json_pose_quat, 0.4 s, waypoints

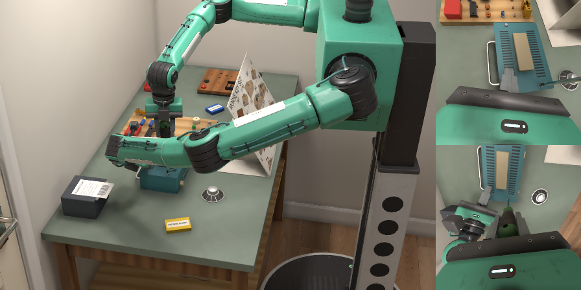R 601 63 223, 0 0 -100, -99 -15 0, 33. L 672 23 81, -26 -66 -70, -93 37 -1, 0. Base. Camera 278 1639 1245, 8 -83 -55, -99 -10 0
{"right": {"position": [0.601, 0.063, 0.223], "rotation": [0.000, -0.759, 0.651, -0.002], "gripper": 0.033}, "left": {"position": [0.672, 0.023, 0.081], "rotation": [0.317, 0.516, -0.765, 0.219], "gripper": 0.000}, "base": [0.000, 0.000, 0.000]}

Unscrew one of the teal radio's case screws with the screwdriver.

{"right": {"position": [0.601, 0.062, 0.218], "rotation": [0.001, -0.969, 0.248, -0.002], "gripper": 0.023}, "left": {"position": [0.671, 0.023, 0.072], "rotation": [0.314, 0.518, -0.766, 0.214]}}
